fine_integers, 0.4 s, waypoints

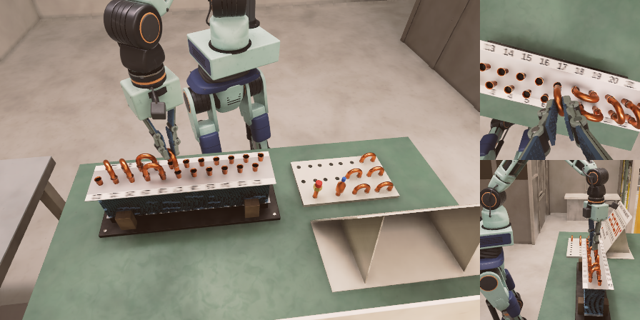R 413 -355 247, 0 1 -100, 13 -99 -1, 12. Base. Camera 909 -430 713, -60 32 -73, 48 88 -1
41259,-35532,24743,-31292,-2014,12,1203,0,0,0

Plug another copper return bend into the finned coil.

41419,-35531,24066,-31294,-2008,10,619,-8,0,0
